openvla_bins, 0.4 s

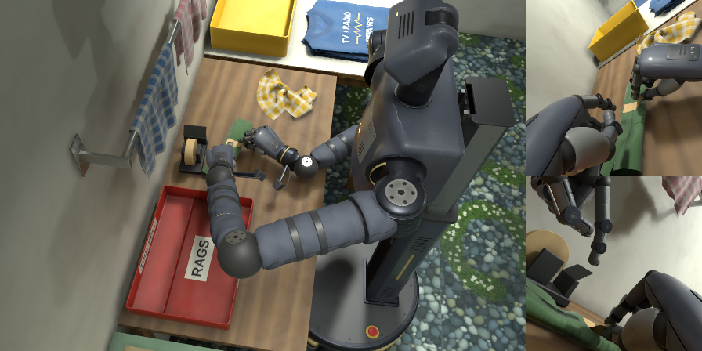R -64 -105 1592, -69 -8 71, -45 -72 -52, 0, tips 14 41 125, 16 52 126, 7 45 62, -10 43 56, -22 42 51. L -107 -26 1494, -5 31 95, 6 95 -31, 0, tips 32 -78 94, 29 -110 121, 5 -40 64, -10 -38 59, -22 -37 55. Base. Camera 2099, 3 -54 -84

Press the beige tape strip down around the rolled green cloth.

128 128 128 128 128 128 0 128 128 128 128 128 128 128 128 128 128 128 128 128 128 128 121 112 146 122 130 132 0 128 128 128 128 128 128 128 128 128 128 128 128 128 128 128 128 128 128
